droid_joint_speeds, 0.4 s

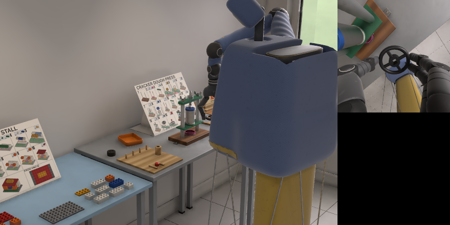R joints 111 50 -120 136 -71 0 -59, 533 -251 881, 0 1 -100, -63 -78 0, 75, tips 0 -49 176, 15 48 178, -15 49 178. Torso joints 650. Base. Camera -1339 1729 1815, 71 -63 -32, -66 -75 0

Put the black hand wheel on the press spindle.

[0.29, -0.19, 0.24, -0.02, -0.12, 0.46, 0.84, 0.61, 0.000, 0.000, 0.000, 0.000, 0.000, 0.000, 0.000, 0.000, 0.000, 0.001, 0.000, 0.000, 0.000]
